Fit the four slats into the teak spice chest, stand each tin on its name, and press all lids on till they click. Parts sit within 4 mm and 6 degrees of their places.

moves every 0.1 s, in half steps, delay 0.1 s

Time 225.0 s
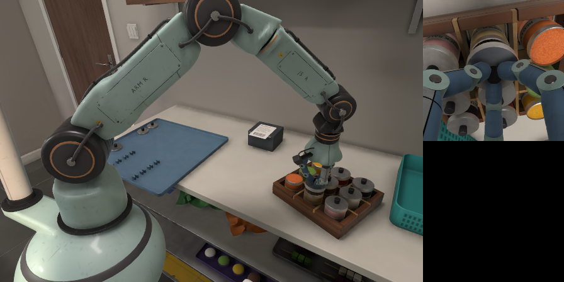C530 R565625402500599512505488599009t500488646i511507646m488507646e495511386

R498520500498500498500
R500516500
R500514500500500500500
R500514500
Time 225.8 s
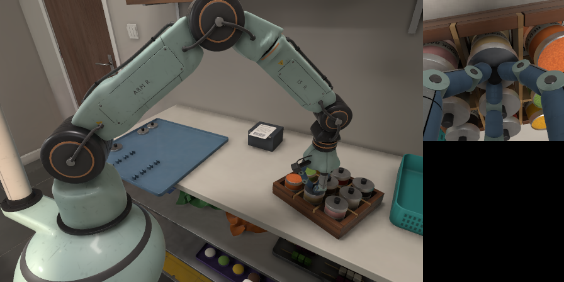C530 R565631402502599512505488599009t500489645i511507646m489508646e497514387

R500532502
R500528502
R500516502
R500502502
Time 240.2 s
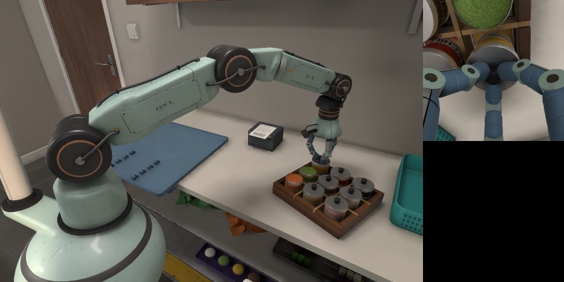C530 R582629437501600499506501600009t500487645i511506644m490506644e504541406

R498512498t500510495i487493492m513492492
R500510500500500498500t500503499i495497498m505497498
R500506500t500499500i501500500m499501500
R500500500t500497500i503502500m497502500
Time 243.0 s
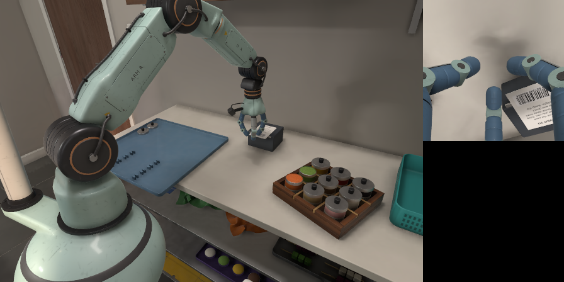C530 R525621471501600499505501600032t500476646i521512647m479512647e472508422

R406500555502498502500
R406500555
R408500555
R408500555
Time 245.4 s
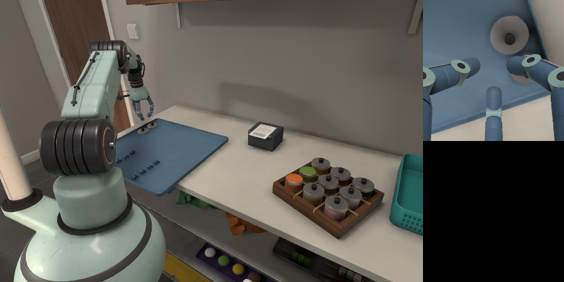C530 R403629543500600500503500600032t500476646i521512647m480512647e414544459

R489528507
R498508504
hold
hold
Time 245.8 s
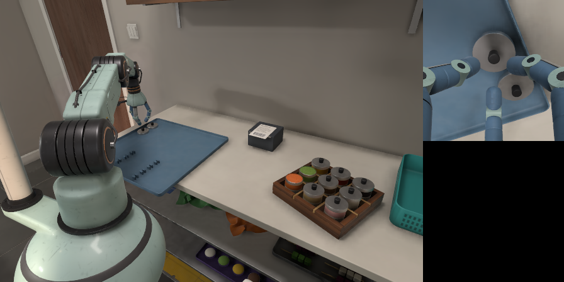C530 R399635545500600500503500600032t500476646i521512647m480512647e411553461

R500526500t500501500m500499500
R502550500t500503499i494497498m505496498
R502552502t500504500i496497500m504497500
R500538502t500511500i490494500m510494500
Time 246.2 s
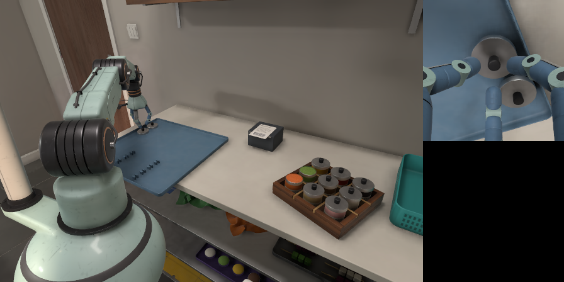C530 R399641545500600500503500600030t500477646i520512646m480511646e411556462

R500520500t500510501
R500506500t500505498i492495496m508496496
Rt500510494i485491490m515492490
Rt500515491i479488486m521488486
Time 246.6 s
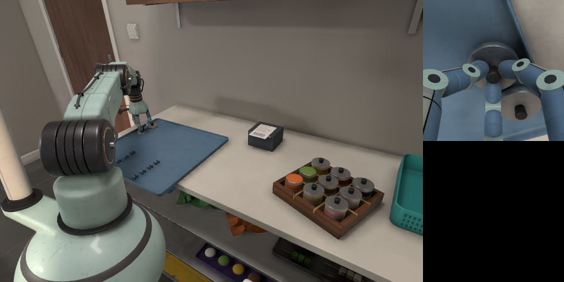C530 R399646545500600500503500600012t500486647i512507647m488507647e411560462

R500496500i481490488m519489488
R502474498
R506450497
R522430484
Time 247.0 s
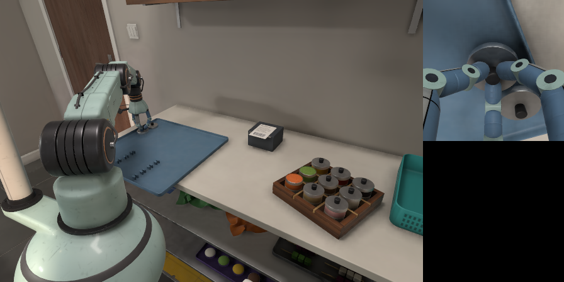C530 R399644545500600500503500600009t500487645i511506645m489506645e411558462

R543422470
R563432456
R576450445498500502500
R586464440
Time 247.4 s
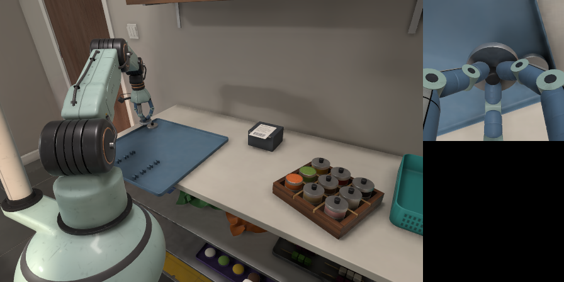C530 R408629539500600501503499600009t500487645i511506645m489506645e417536457

R590474439498502500500
R589484436
R591488437
R591492437
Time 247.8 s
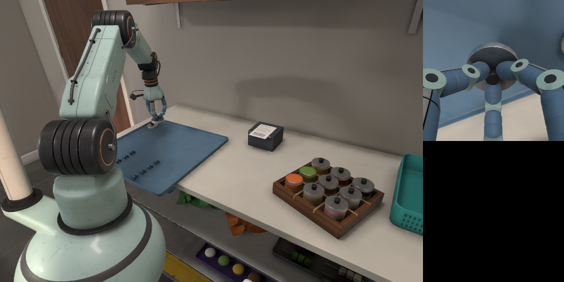C530 R427623526499600500504500600009t500487645i511506645m489506645e427519449

R591496437
R591498435
R591500437
R591500437
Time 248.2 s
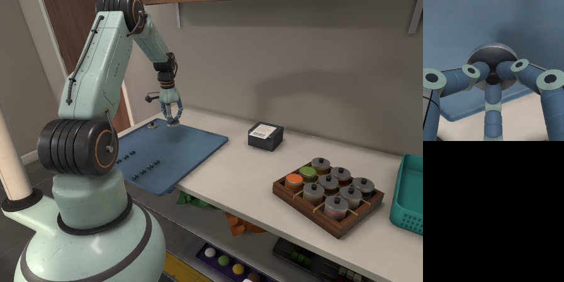C530 R447622512499600500504500600009t500487645i511506645m489506645e437509441

R593500437
R591500437
R591500437498502498500
R591500437
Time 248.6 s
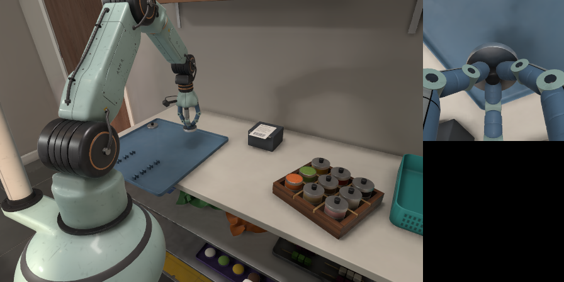C530 R467622498499600500504500600009t500487645i511506645m489506645e446504433

R591500437m518488488
R591500437
R591500435
R591500435
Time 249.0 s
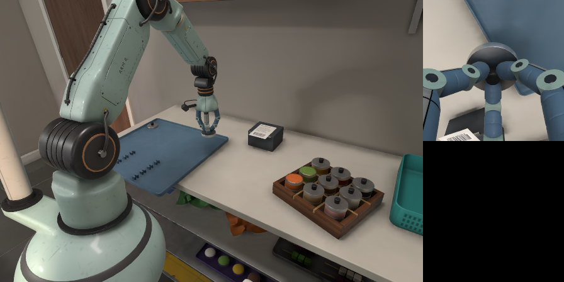C530 R487622484499600500504500600009t500487645i511506645m489506645e455502427

R591500437
R591500437
R591500437
R591500437
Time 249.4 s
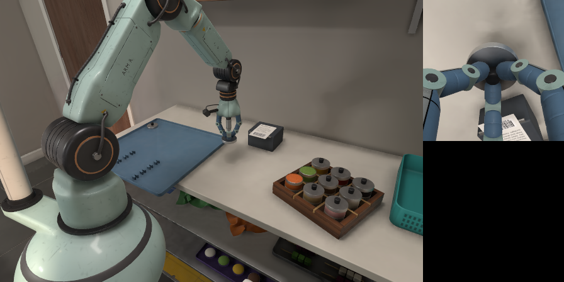C530 R508622469499600500504500600009t500487645i511506645m489506645e464502420

R591500437
R591500437
R591500437498502500500
R591500437
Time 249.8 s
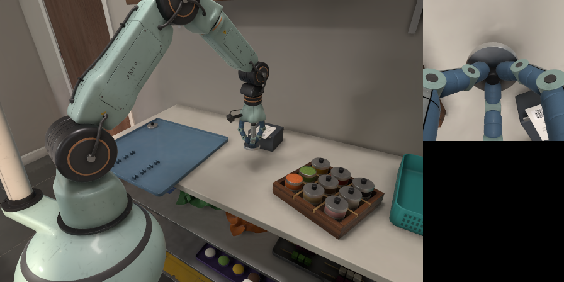C530 R528622455499600500504500600009t500487645i511506645m489506645e474504414

R591502437
R591502437
R589502436
R588504438
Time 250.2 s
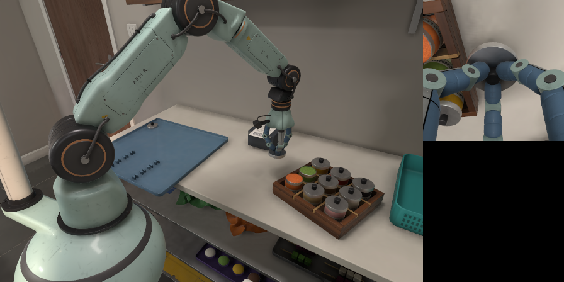C530 R548622441499600500505500600009t500487645i511506645m489506645e485510408

R584508442
R567512454
R545514468
R522508484
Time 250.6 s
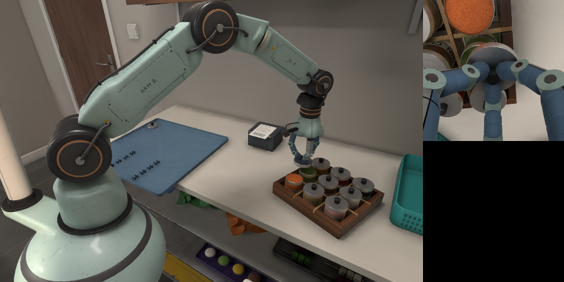C530 R565624429498600500505500600009t500487645i511506645m489506645e495518403

hold
hold
Ri482490489m517488489
R500502500500500498500
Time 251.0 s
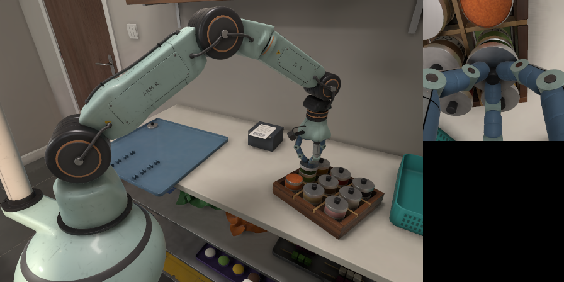C530 R568625427499600499505501600009t500487645i511506645m489506645e496520402

R498512500500500496500
R496520502503500494500
R498520502
R500514500
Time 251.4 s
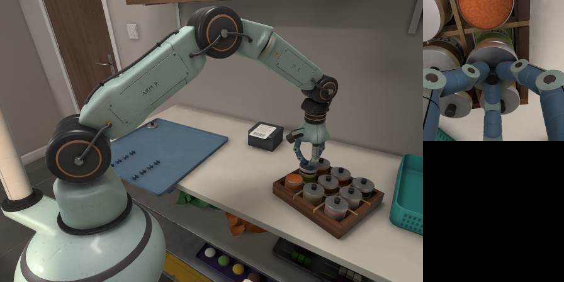C530 R568627427502600500505500600009t500486645i511505645m488505645e496520402

R500514498
R500514500
R500518500
R500522500
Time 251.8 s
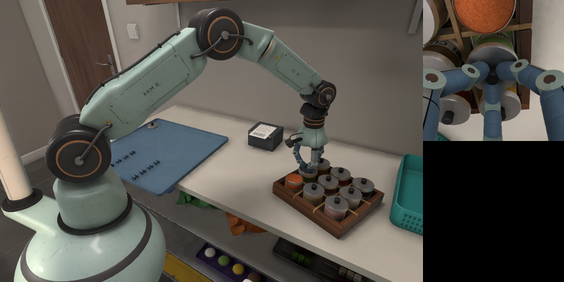C530 R568630427502600501505499600009t500486645i510505645m488505645e497521402

R500526500
R500532500500500500500i482490488m520490488
hold
hold
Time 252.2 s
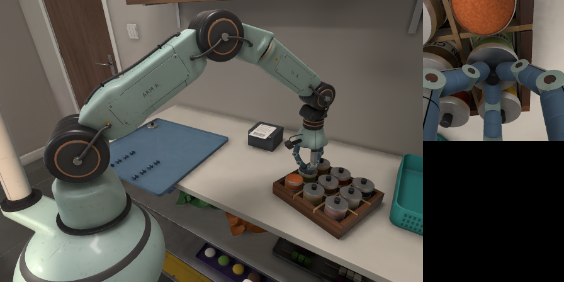C530 R568631427503600501505499600009t500487645i510506645m488506645e497522402

R500518500
R500502500
R500492500
R500482500
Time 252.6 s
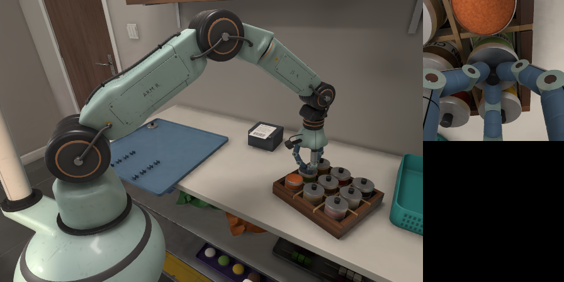C530 R568631427502600501505499600009t500487645i510506645m488506645e497522402

R498482500
hold
hold
hold
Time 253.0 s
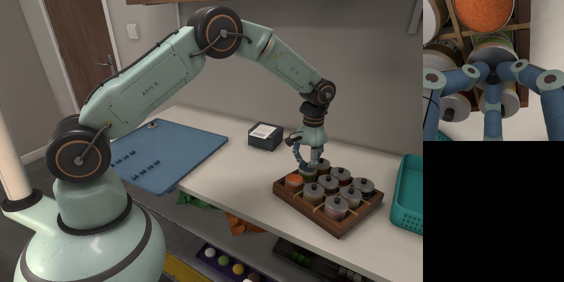C530 R567629427502600501505499600009t500487645i511506645m489506645e496520402

hold
R502506500
R502512500t500511494i485492491m515492491
R500512500t500504498i495497497m505497497
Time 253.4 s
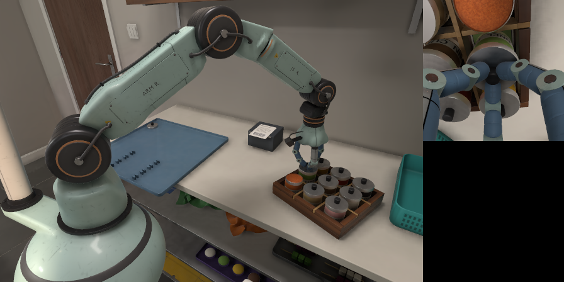C530 R568629427502600501505499600009t500487645i511506645m489506645e496520402

Rt500499500i501500500m499500500
Rt500497500i503502500m497502500
R500496500t500495500i504502500m496502500
R500492500t500491500i508505500m492505500
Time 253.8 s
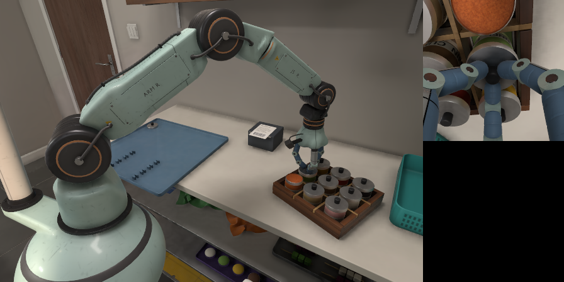C530 R568631427502600501505499600014t500484646i513507646m487507646e497521402

R500488500t500493501
R500478500498500500500i505504501m495503501
R500470500m498502501
R500478500i501501501
